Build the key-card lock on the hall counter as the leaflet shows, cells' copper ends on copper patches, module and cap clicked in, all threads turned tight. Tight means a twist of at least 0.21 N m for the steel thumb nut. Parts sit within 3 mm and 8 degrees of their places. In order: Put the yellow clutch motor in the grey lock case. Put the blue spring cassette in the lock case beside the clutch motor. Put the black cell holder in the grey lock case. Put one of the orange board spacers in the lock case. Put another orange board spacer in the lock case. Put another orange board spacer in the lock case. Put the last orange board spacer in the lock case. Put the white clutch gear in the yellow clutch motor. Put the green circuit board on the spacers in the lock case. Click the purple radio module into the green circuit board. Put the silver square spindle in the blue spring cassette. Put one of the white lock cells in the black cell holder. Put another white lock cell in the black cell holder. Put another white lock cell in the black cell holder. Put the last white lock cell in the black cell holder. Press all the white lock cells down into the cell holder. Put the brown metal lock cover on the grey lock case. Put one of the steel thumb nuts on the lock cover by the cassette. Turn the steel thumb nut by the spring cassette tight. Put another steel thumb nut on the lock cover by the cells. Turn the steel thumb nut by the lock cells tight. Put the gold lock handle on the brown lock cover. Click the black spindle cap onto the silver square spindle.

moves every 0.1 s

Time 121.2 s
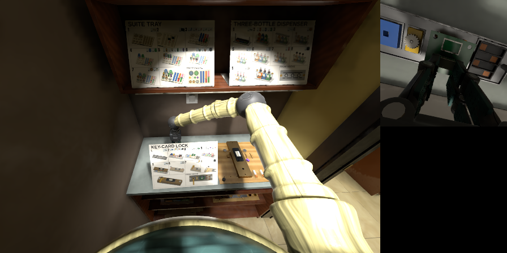C541 R473693417500600499600500505023e563572369

R501515500501500500500e499509500
hold
hold
hold
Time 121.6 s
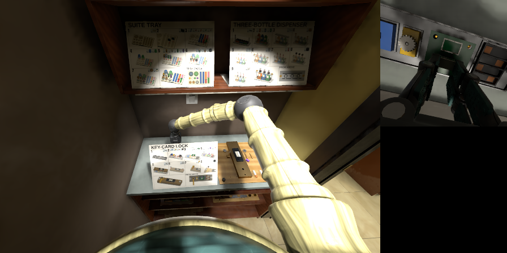C541 R473698418500600500600500506023e563575370

hold
hold
R501500500
hold
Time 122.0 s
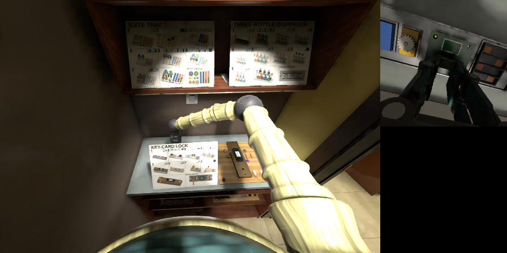C541 R474698418500600500600500505023e563575370

hold
hold
hold
R500502499
R500503500
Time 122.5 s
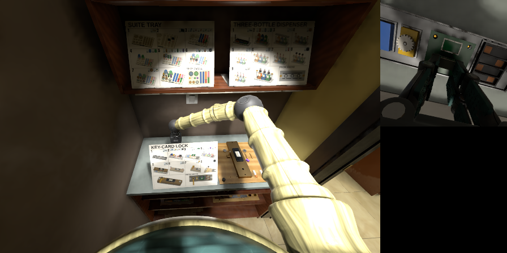C541 R474698418500600500600500505023e563575370

R500504500
R500503500
R500503499
R501503500
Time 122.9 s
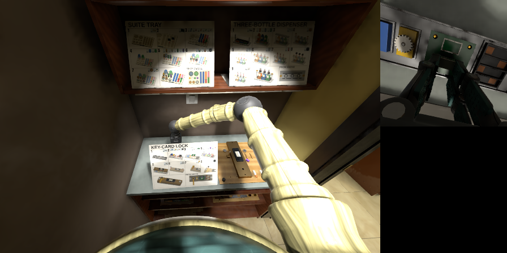C541 R474700418500600500600500505023e562576370

R500503500
R500503500
R500503500
R500502500
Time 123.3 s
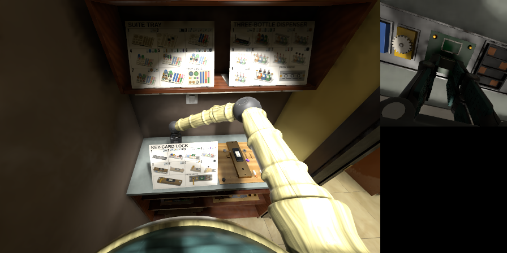C541 R474701418500600500600500505023e562577370

hold
hold
R501501500499500500510
R501501500499500500506
hold
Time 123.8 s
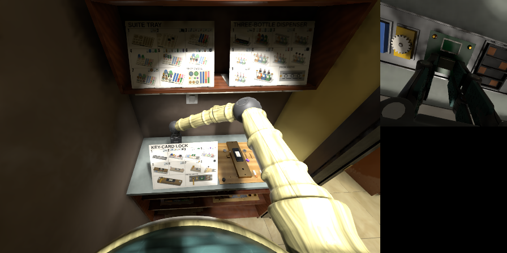C541 R474701418500600499600500505029e562577370

hold
hold
hold
hold
R500486500
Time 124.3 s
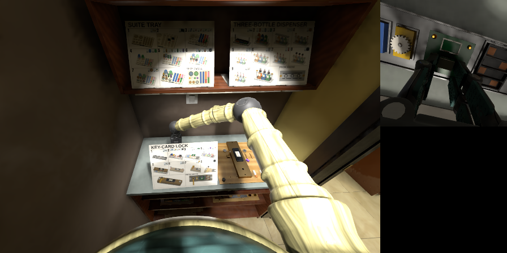C541 R474701417500600499600500505029e562577370

R503472500500502500500e510483499
R515464503500508500500e521475497
R531466504500515500494e531473495
R546476509500521500500e536477494
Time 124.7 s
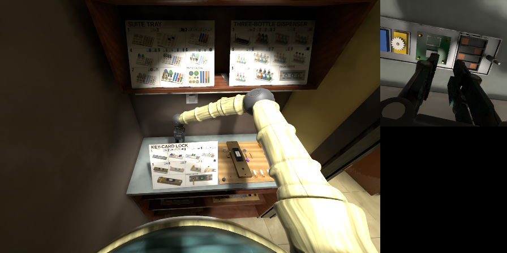C541 R483686419500600500599500489023e570567369

R556492510500526500500e541486492
R560497511500529500500e542490491
R559498510499529500500e539491490
R559498510499528500500e538493489
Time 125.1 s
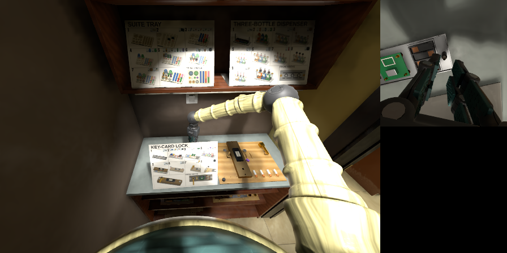C541 R509685424499600500586500449023e588561365

R560498511500528499500e537494488
R560498509500529499500e535493487
R559498506500529500500e535494486
R559498500500529500500e537491483
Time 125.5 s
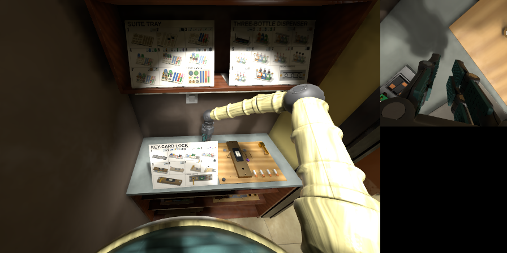C541 R535684427499600500556500417023e605559359

R558497493500529500500e537489481
R557498484500529499500e538487478
R556497477500529499500e538486476
R554497473499529500500e539486473
